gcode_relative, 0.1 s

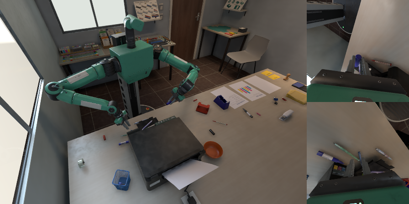R 442 -324 61, 34 26 -90, -60 80 0, 22. L 507 54 151, -37 -42 -83, 91 1 -42, 17. Base. Camera 1121 -571 927, -60 44 -67, 61 80 -2

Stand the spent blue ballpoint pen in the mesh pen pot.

T1 G91 G1 X3.5 Y5.2 Z-9.9 A0.0 B0.0 C0.5 S18.4
T2 G91 G1 X-0.4 Y-0.1 Z0.2 A0.0 B0.0 C0.0 S8.5
